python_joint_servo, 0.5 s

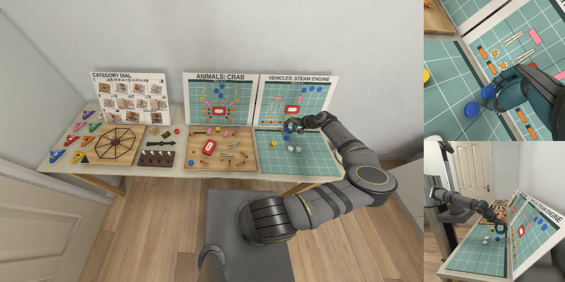R joints 79 74 70 80 -47 42 -37, 533 -253 64, 0 1 -100, 94 33 0, 24, tips 14 21 105, 18 58 105, 3 56 105. Torso joints 481. Base. Camera 10 161 701, 56 2 -83, 4 -100 0
arm.servo_j([1.380, 1.284, 1.220, 1.391, -0.817, 0.733, -0.646])
arm.gripper.move(0.024)
arm.move_thumb(0.014, 0.021, 0.105)
arm.move_index(0.018, 0.058, 0.105)
arm.move_middle(0.003, 0.056, 0.105)
torso.move(0.481)
base.move(0.000, 0.000, 0.000)

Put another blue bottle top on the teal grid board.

arm.servo_j([1.328, 1.400, 1.220, 1.175, -0.835, 0.790, -0.741])
arm.gripper.move(0.009)
arm.move_thumb(0.014, 0.033, 0.101)
arm.move_index(0.017, 0.050, 0.103)
arm.move_middle(0.004, 0.053, 0.104)
